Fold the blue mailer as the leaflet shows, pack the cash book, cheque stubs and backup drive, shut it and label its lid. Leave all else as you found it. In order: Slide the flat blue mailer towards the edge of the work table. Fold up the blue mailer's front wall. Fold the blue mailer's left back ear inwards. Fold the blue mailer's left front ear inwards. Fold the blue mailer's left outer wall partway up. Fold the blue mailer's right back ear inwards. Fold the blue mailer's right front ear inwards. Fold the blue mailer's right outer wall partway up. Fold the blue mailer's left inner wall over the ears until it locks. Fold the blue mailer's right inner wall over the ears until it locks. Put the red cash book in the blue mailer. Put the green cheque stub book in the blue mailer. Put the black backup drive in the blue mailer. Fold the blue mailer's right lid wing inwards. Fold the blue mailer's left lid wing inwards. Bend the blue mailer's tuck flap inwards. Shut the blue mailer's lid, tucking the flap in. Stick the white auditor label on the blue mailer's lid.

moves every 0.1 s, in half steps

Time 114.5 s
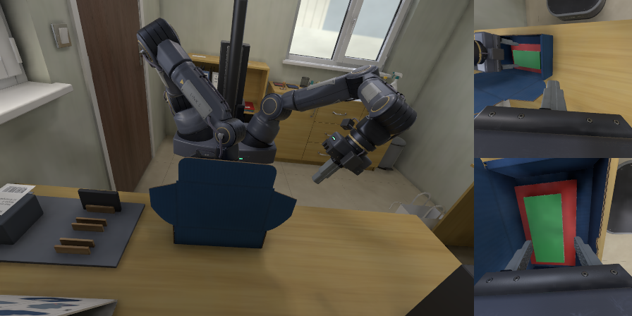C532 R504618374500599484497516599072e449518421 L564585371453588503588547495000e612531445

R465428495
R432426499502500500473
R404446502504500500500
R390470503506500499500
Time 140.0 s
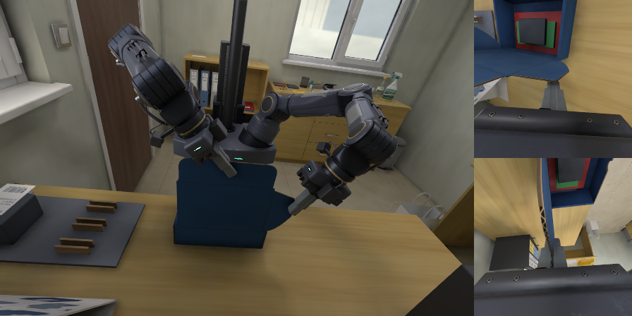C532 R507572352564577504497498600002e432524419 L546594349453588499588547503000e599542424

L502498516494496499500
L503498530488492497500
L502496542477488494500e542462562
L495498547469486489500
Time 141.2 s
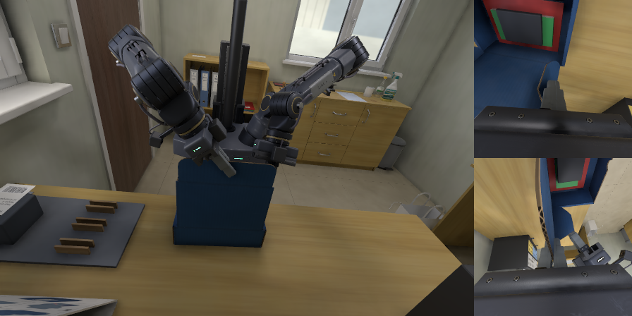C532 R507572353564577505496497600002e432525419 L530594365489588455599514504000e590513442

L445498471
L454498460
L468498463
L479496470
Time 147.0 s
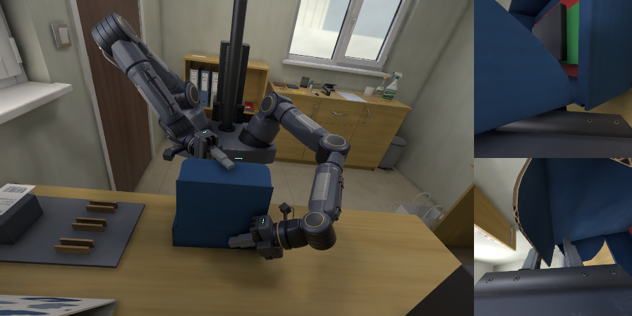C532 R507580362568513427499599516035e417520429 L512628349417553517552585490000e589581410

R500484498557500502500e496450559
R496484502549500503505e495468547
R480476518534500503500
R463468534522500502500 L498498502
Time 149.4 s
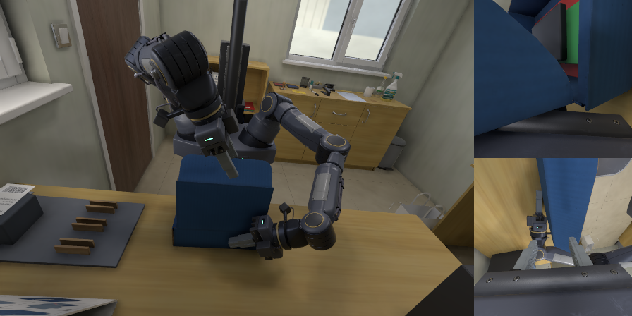C532 R507567352546588512496488599054e444529413 L512628349417553517552585490000e589581410

R495534515
R498540518498500498500
R497534528496500498500
R498530536496500500500
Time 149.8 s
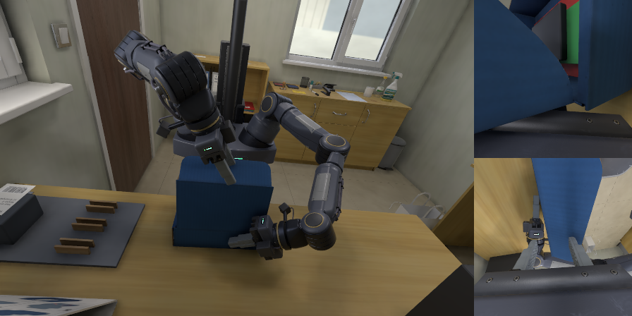C532 R507575357547588510496490599054e437527416 L512628349417553517552585490000e589581410

R496532539496500500500
R497534534494500501500
R497536530494500501500
R498542520494500501500
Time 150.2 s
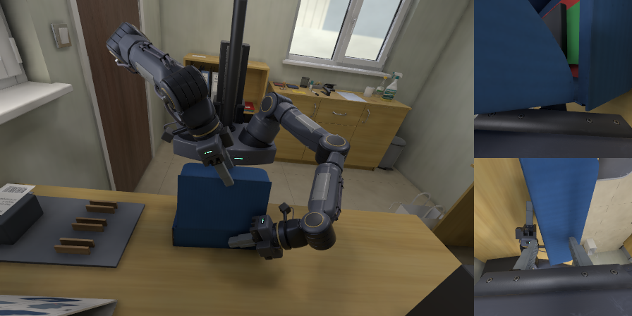C532 R506583363547588507496494600054e430524420 L512628349417553517552585490000e589581410

R499546508494500501490
R499542510490498499500
R499532526484498500500
R498524536480500500500
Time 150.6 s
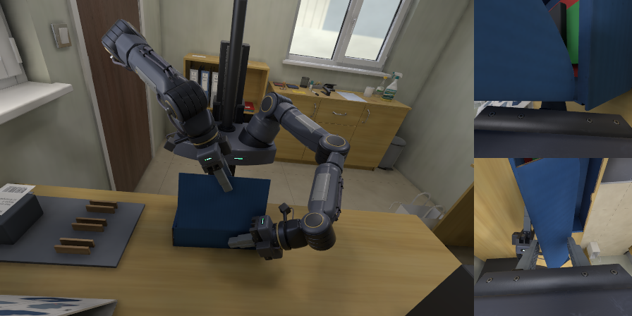C532 R506591367547588499496503600045e426523422 L512628349417553517552585490000e589581410

R496524539478500500500
R496528537478500500500
R495532535478500500500
R497536530478500500500
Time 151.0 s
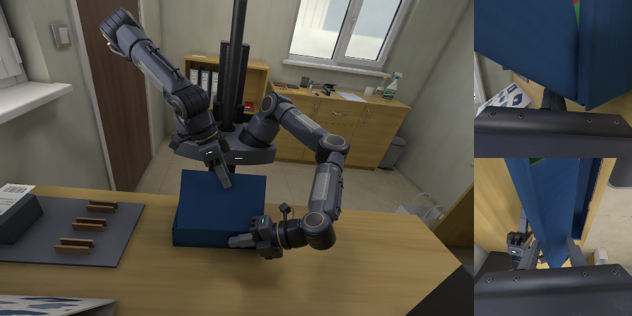C532 R506596374548587486496518598046e423516430 L512628349417553517552585490000e589581410

R497538528478500500500
R496540524478500500503
R498542522476500500505
R498542518476502500500
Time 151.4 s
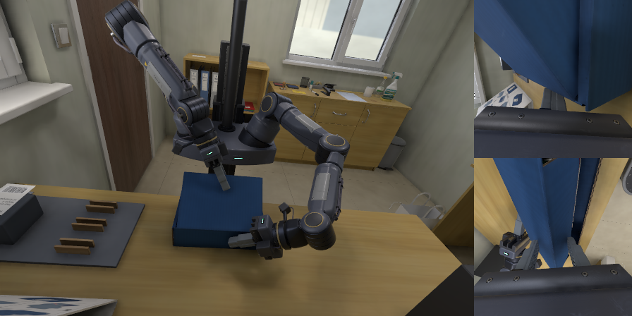C532 R506605380548582469496537593051e425512435 L512628349417553517552585490000e589581410

R498542518476502500500
R500538516484500500497
R499534514492500501500
R499524510
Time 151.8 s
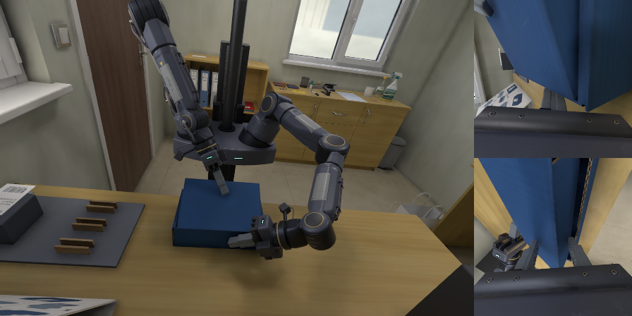C532 R506613383549578460496547588050e439505437 L512628349417553517552585490000e589581410

hold
R498502502500500500500
hold
hold
hold
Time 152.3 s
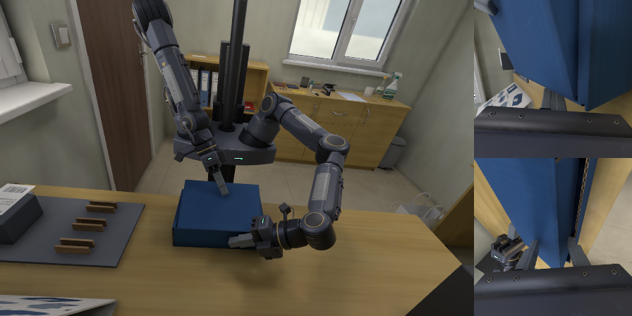C532 R505613383549578460496547588050e441505437 L512628349417553517552585490000e589581410

R499506510510500501520
R498510518518500502500
R498508516522500502500
R499506512522500502500
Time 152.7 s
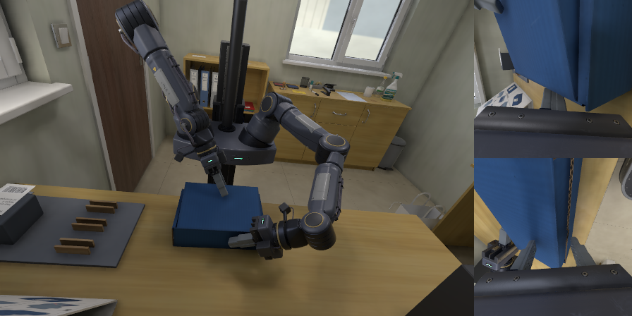C532 R505615386548583471496535593067e432510433 L512628349417553517552585490000e589581410

R501502508522500500500
R501502508520500500500e457542472
R501514508516500500500e475538472
R501526508512500501500e494528477
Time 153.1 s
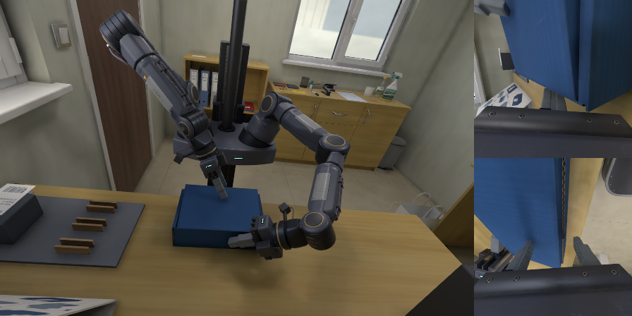C532 R505616387547586481496524597070e423518428 L512628349417553517552585490000e589581410

R501528506
R500522504
R500512504
hold
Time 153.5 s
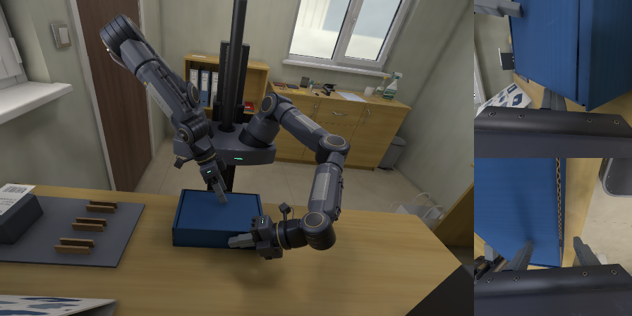C532 R505621388547586483496521598070e424520426 L512628349417553517552585490000e589581410

R500502502
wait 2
R490472501
R476444496500506498465
R442434482498524496500
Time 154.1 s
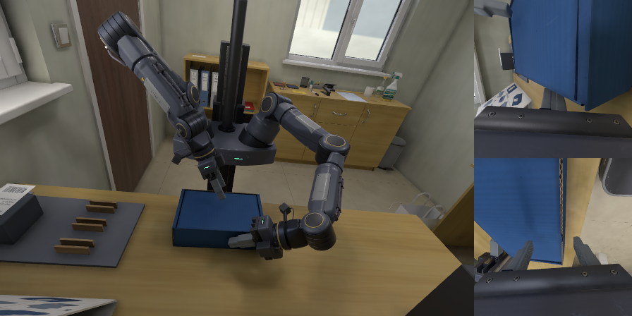C532 R503615387547586482498521598070e421518430 L512628349417553517552585490000e589581410

R410440467495542494500 L500494502
R391450457493554493500 L506480495
R385460455493560493500 L511460487
R385464457493560491500 L521442484
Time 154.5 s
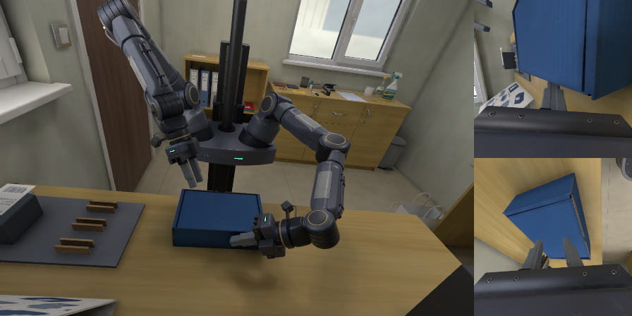C532 R481605379541583462535524591035e415508447 L513624347417553517552585490000e589579410

R382466462493560489500 L531430487
R379470472496562480500 L539428492
R382476486497562472500 L544434496
R395486498497556468500 L540442500500500498500
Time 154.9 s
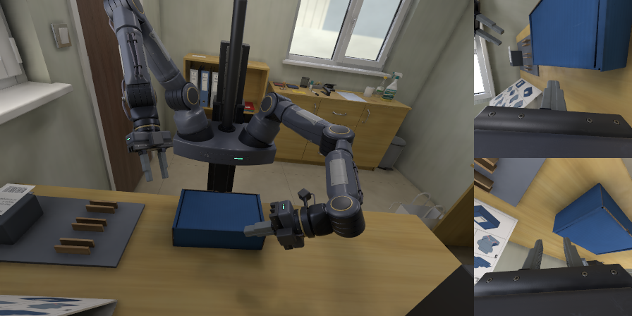C532 R455598372530576443575518564035e412504461 L521609345417553517552585490000e590571410

R408492507497548466500 L535448505498502496500
R415494511499544466500 L529456507497502492532e506476503
R411496511499544466500 L518464514494502480500
R411496513499546466500 L506470521493502469500
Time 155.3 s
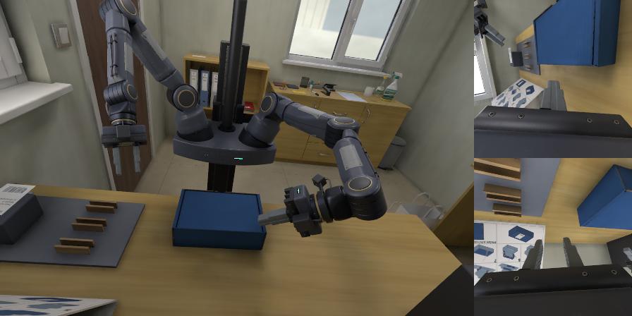C532 R436597374527568432594497533035e401508472 L527600346422560517559580487000e593564412

R407494513498548464500 L497474528490504461500
R393494515498554458500 L491480533487506453500
R379496518497560452500 L487484535486506445500
R371496519497564448500 L485482536486506443500
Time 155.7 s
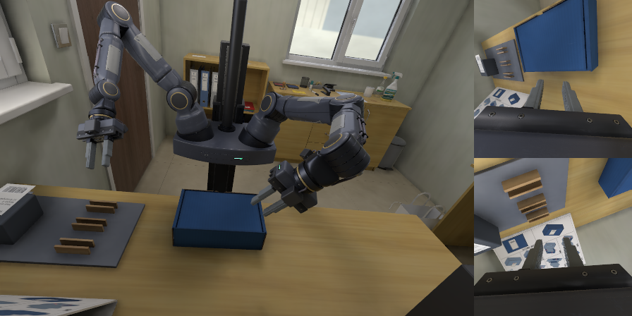C532 R413596377517560422594466495035e392515486 L525595352448584513581554478032e590546416

R371496517499564446500 L485480536484506443500e453424513
R375498514498562440500e476534543 L487480535485506445500e449434511
R377500512495558432500e473540535 L489480533487504449500e445442510
R376504510494556422500e471544527 L491482527490504457500e450456507
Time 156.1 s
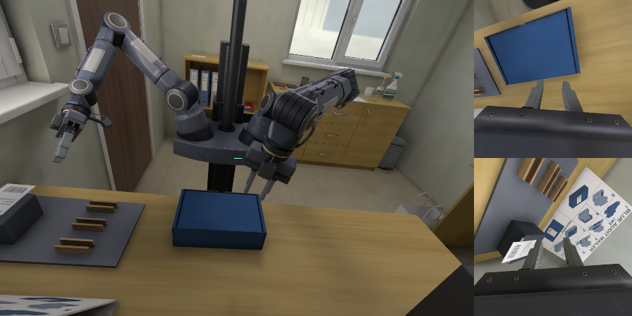C532 R385596380505553416557429459035e386523496 L522591360486599503595514471032e579531419

R386506507492550422500e473540515 L494486519493504471500
R410504505494542436500e480530504 L499494510497502486500
R442500504494528458500e490518499
R472498503496514478500e496508496
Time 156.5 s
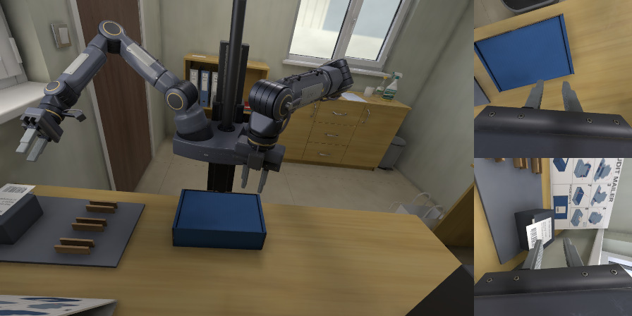C532 R365597381502547412505412453035e382530498 L522590362500600500595500469032e575527420

R494498501499504494500e498504498
R502498502e498502498
Re498500500
hold
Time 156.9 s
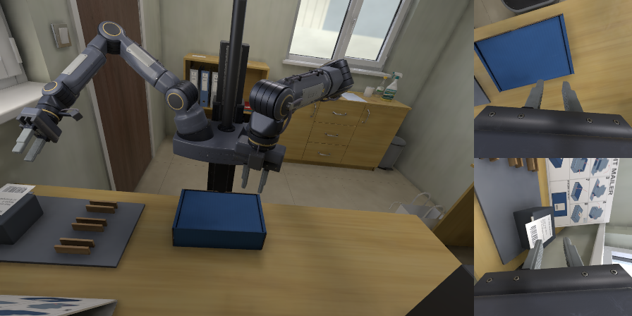C532 R364597381502547412501412453035e381530498 L521590362500600500595500469032e575527420

hold
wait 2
R504496502 L504498504
L504500504
hold
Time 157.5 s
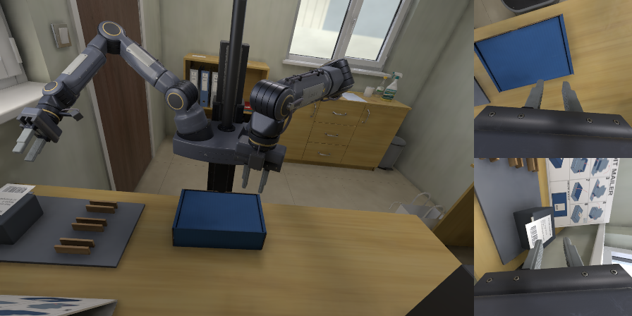C532 R364597381502547412501412453035e381530498 L522590362500600500595500469032e575527420

R502498502
hold
hold
R500508502494500501500
R496522500486500499500
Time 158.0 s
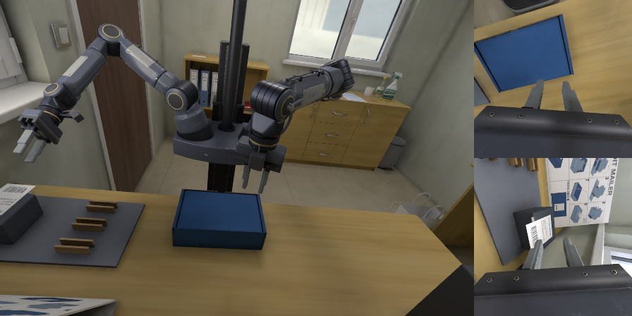C532 R364599380502544410501410456035e380532499 L522590362500600500595500469032e575527420

R492536503476500498500
R490546503470500499500
R488552503466500499500
R488554503466500499500
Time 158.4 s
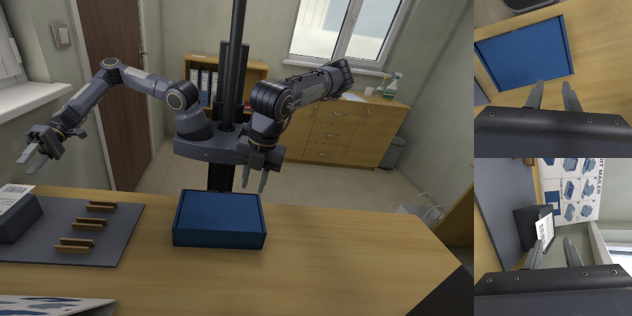C532 R361609381503523403501403477035e372565510 L522590362500600500595500469032e575527420

R489550495470502499500
R494540479476502500500
R499524470484500500500
R501510472
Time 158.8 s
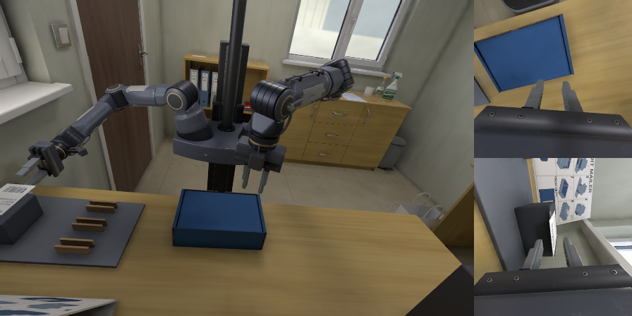C532 R360617376502508400500400492035e373592510 L522590362500600500595500469032e575527420

R502500476 L502498502
R502496480
R501498490
hold
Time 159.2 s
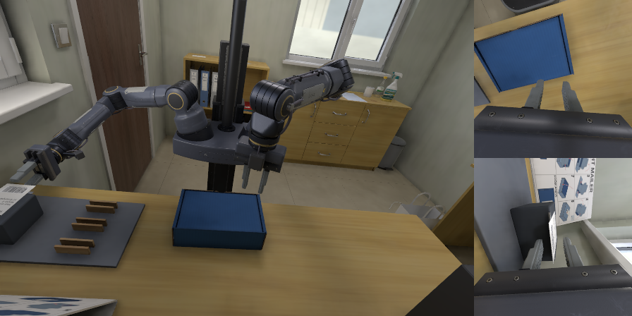C532 R360617372502508400500400492035e372593506 L522590362500600500595500469032e575527420

R502498502
R502496502500500500465
hold
hold
hold
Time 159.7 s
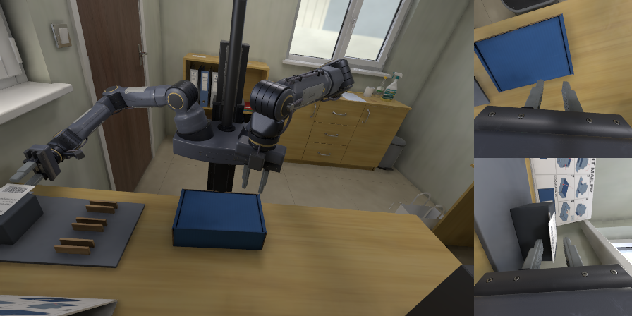C532 R360617372502509400500400491031e372593506 L522590362500600500595500469032e575527420

hold
hold
hold
hold
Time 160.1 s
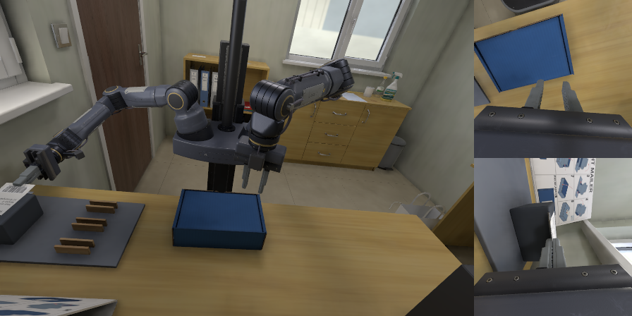C532 R360617372502508400500400492000e372593506 L522590362500600500595500469032e575527420

hold
hold
R502492504
R503484506
R501476510
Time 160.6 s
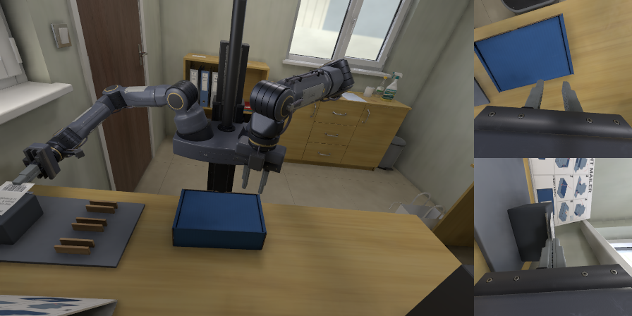C532 R360615372502508400500400492000e372592506 L522590362500600500595500469032e575527420

R501472512
R501470510
R503470510
R507468507
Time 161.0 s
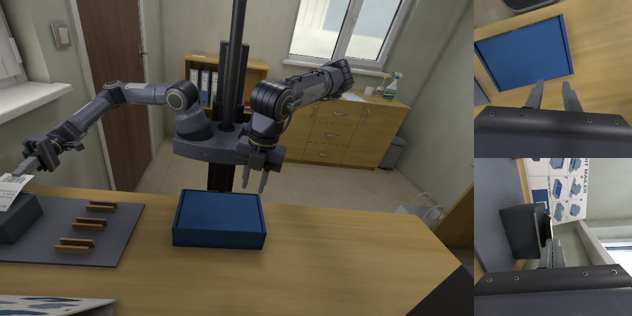C532 R360609374502509400500400491000e372588508 L522590362500600500595500469032e575527420

R511464505
R512462503
R516466498
R536478482
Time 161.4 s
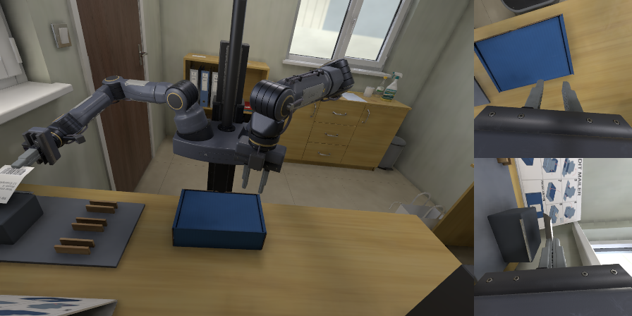C532 R363602374502509400500400491000e372583509 L522590362500600500595500469032e575527420

R561488462
R583492444
R592492439
R603492444
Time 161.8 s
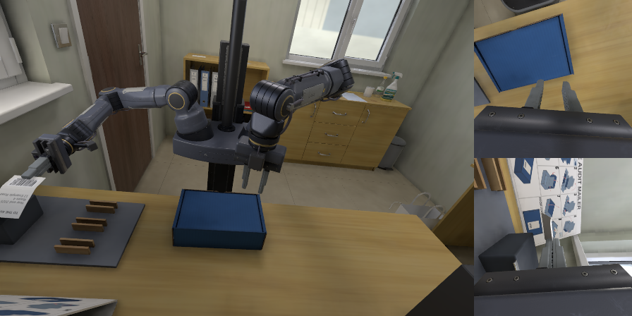C532 R381601361502509400500400491000e371593500 L522590362500600500595500469032e575527420

R608494457502500502500
R614496475e515566444
R619498488502498500500e521568446
R617500502504498500500e525562451
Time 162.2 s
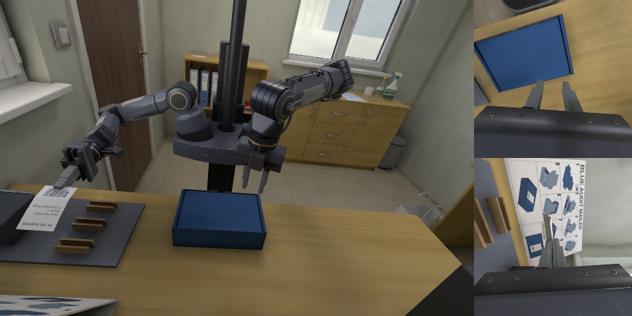C532 R405601356503510401500401490000e374608487 L522590362500600500595500469032e575527420

R620500514506498501500e527554451
R621502520506498501500
R619504520504498500500
R617502521504498500500e525528429
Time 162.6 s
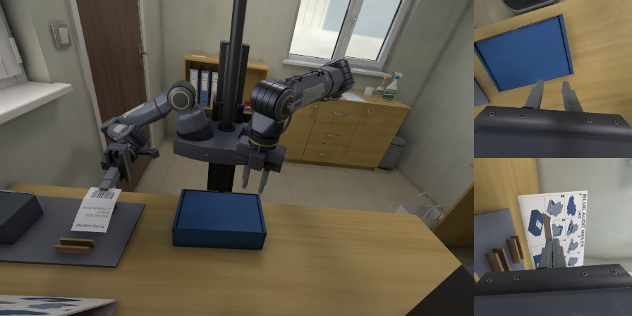C532 R431602360504514401501401486000e380619476 L522590362500600500595500469032e575527420

R619504524504498500500e516500416
R619504528504500500500e515484404
R614502531e528486397
R612504533502500502500e539486390
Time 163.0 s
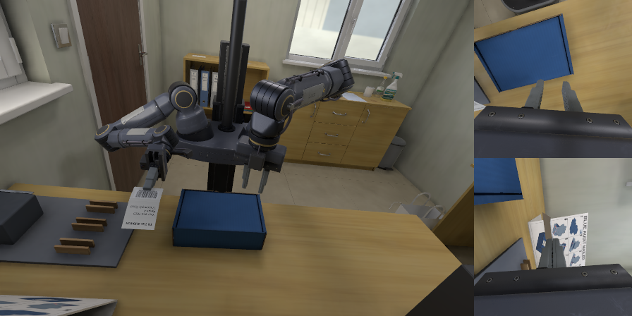C532 R456603366504516401501401484000e385618456 L522590362500600500595500469032e575527420

R616506537e554478378
R612504539e568472375
R611504541e588476379
R611504541e612498394
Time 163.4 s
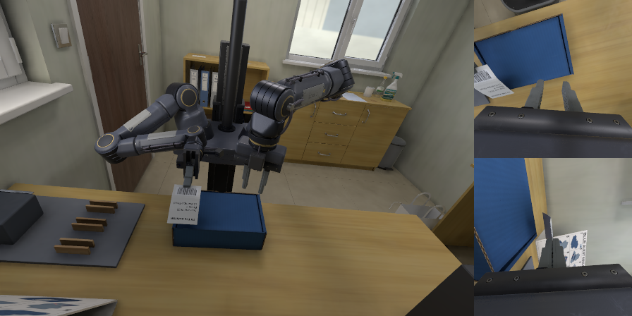C532 R480604374504517402501401483000e400613430 L522590362500600500595500469032e575527420

R608504539e621492406
R592504533e607488427
R563502524
R534502515
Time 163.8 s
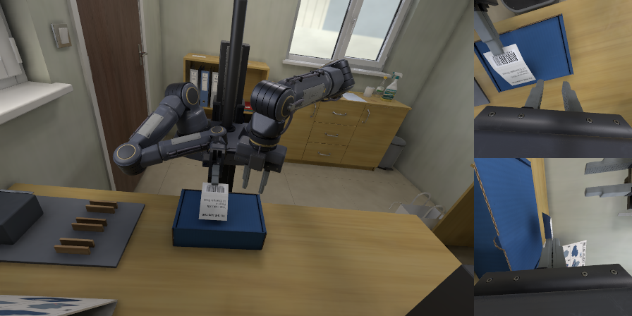C532 R498605380504517402501401483000e422612414 L522590362500600500595500469032e575527420

R511500505
hold
hold
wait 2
R498498502
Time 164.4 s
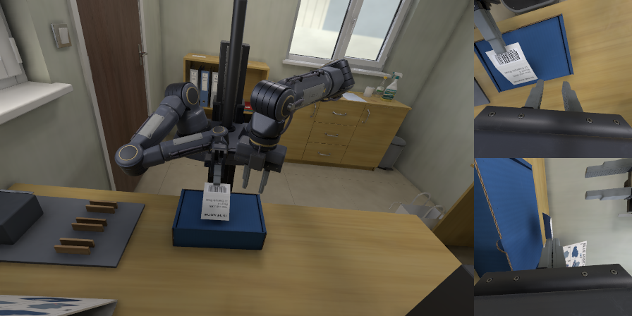C532 R498605380504517402501401483000e424613414 L522590362500600500595500469032e575527420

R496498502
hold
hold
hold
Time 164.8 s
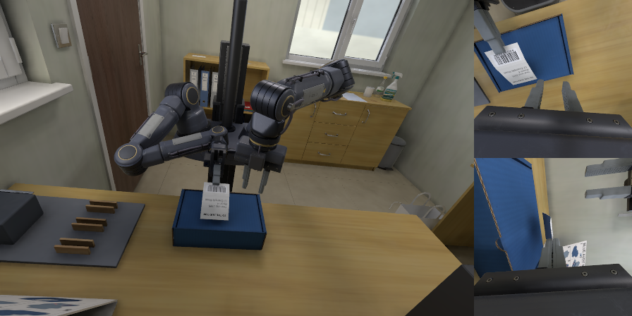C532 R498605380504517402501401483000e423612414 L522590362500600500595500469032e575527420

R500506502 L484506502
R500514504 L464514500
R499520506 L448520499
R499522506 L438524498
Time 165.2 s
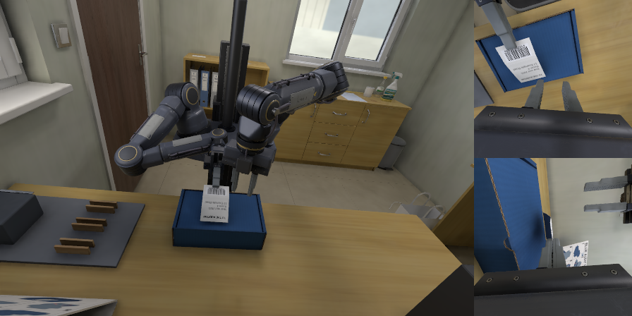C532 R498608380504517402501401483000e423613415 L514593361500600500595500469032e570529417

R501524508 L436528498
R501526510 L436532498
R499526510 L446540499
R499524508 L458552498e470534477
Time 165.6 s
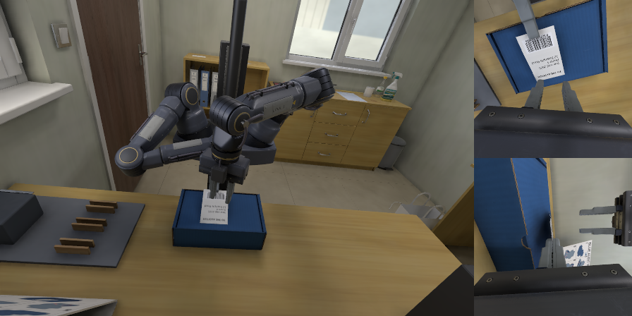C532 R498614382504517402501401483000e422616416 L501602361500600500595500470032e560533413

R501520506 L478562500e486536479
R500514504 L492564501e496530484
L500556502e501524488
L502544504e501520490
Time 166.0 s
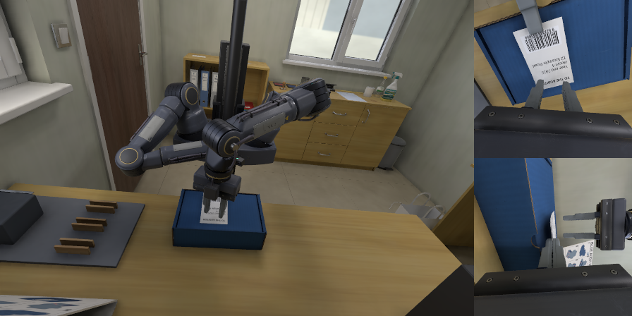C532 R498617382504517402501401483000e421617417 L499615361500600500595500469032e559540409

L502532504e501516494
L500522502
L500518502
L500516502
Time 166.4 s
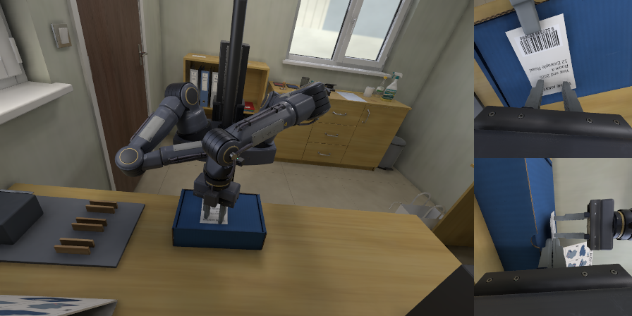C532 R498617382504517402501401483000e421617417 L499619361500600500595500469032e559542408

hold
R502500502500500500514
hold
hold
